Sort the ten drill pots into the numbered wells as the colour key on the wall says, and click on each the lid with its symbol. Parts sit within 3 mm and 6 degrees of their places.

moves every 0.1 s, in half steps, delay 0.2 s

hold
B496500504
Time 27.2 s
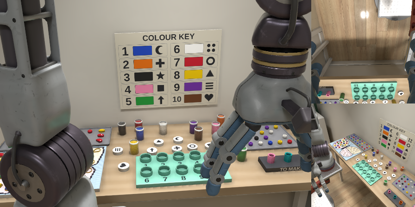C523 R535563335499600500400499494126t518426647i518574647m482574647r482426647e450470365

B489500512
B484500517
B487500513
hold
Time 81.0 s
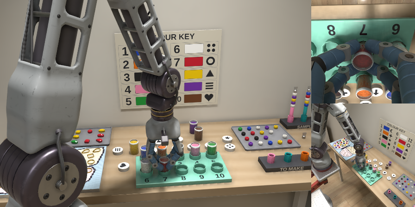C523 R502620427501600504400502494006t519489646i518511646m482510646r482489646e469476388

Rt500499500i500502500m500502500r500498500
Rt500498500m500502500
Rt500494500i500506500m500506500r500494500
Rt500492500i500508500m500509500r500492500
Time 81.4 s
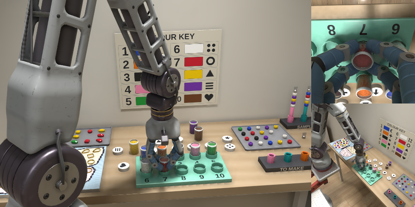C523 R502620427501600504400502494008t519488646i518512646m482511646r482488646e469476388

hold
R500492500
R500478500
R497450502498500501500
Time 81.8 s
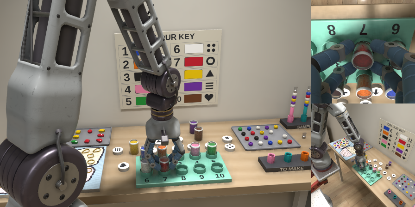C523 R502620427501600504400502494023t519480646i518519646m482519646r482481646e469476388

R495424506
R482420523498500501500
R465440547
R452472567
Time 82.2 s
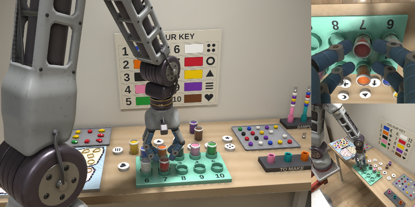C523 R502610428501600504400501494025t519479646i518521646m482521646r482479646e463473381

R445500574498500501500
R443522578497500502500
R443530578
R446534573498500501500
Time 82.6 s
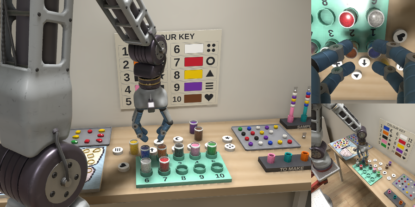C523 R494603438501600503400501494026t519479646i518521646m482521646r482479646e458473381

R450534565
R463532551
R476526535500500500500
R486518518
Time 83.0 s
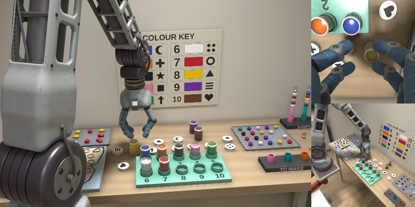C523 R482610455501600500400501494026t519479646i518521646m482521646r482479646e459477395

hold
hold
hold
R503528500t499501500i500499500m500499500r500501500
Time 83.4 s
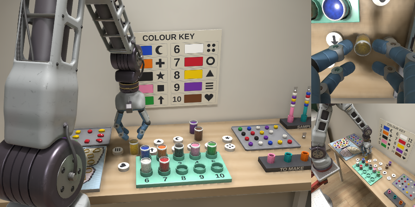C523 R478614460501600500400501494026t519479646i518521646m482521646r482479646e459479401

R503552500t499504500i500496500m500495500r500505500
R502554499t500508500i500492500m500492500r500508500
R499534498t500509500i500494500m500496500r500504500
R500518500t500504500m500496500r500505500
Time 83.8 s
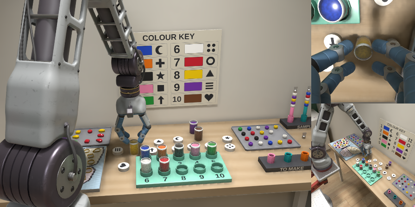C523 R479619460501600500400501494023t518480646i518520646m482520646r482480646e460481405

Rr500502500
Rt500501499i500495498m500494498r500506498
Rt500500501i500500501m500499500r500501500
hold
